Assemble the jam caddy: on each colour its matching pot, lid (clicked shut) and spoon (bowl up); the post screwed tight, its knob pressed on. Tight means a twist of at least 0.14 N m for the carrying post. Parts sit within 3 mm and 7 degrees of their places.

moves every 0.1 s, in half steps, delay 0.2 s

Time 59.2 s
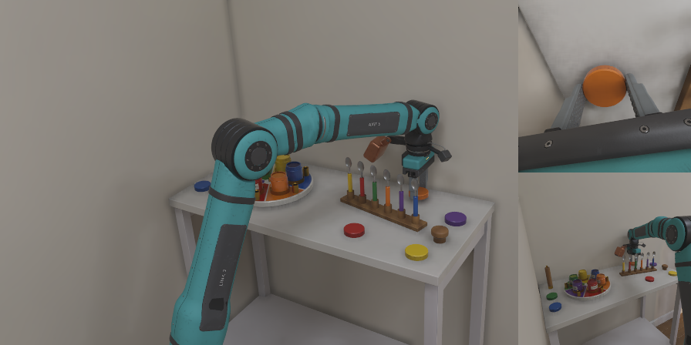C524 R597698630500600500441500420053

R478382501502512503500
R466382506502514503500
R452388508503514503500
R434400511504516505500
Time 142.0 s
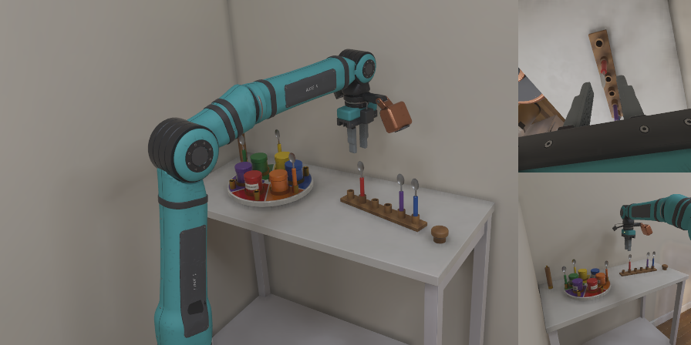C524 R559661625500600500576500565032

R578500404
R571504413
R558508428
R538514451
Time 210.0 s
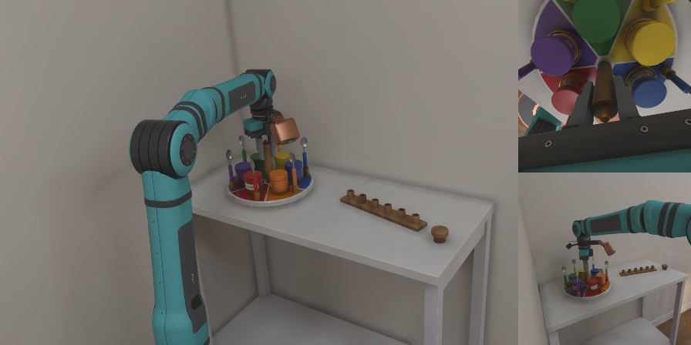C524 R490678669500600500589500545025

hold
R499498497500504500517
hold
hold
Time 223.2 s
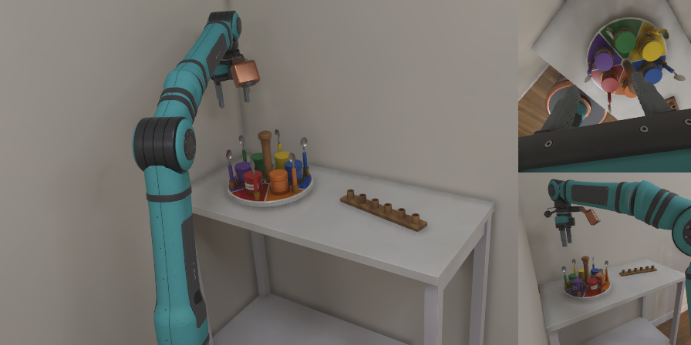C524 R470636678500600500592500540070

hold
hold
hold
R499498497
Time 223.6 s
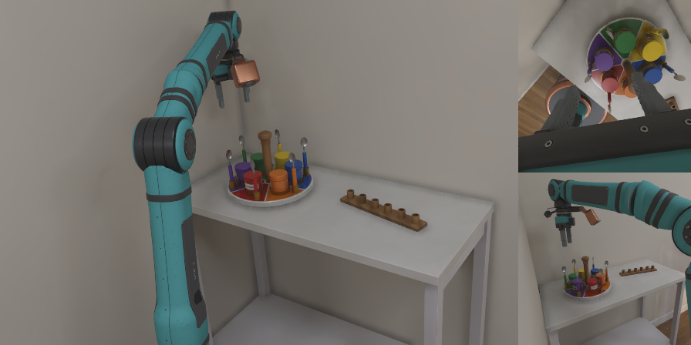C524 R470636678500600500592500540070

hold
hold
hold
hold
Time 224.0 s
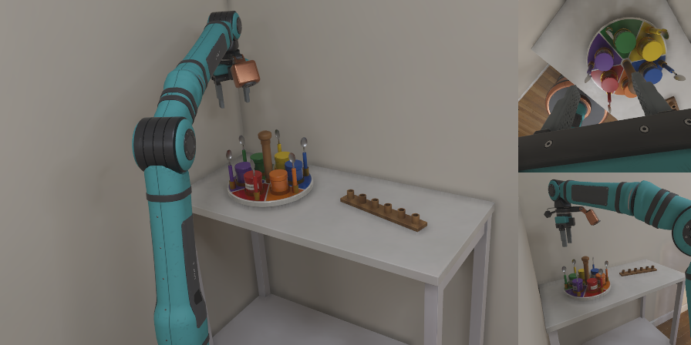C524 R470636678500600500592500540070

hold
hold
hold
hold
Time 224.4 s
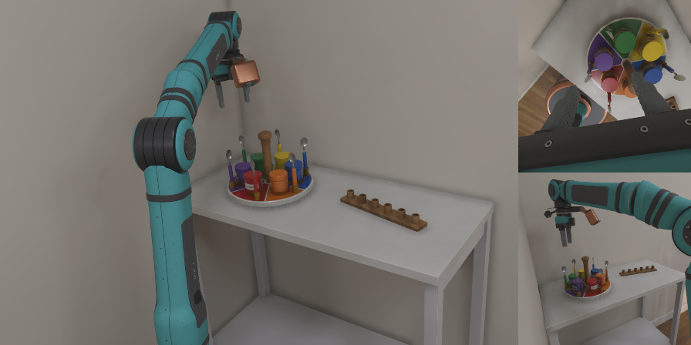C524 R470636678500600500592500540070

done
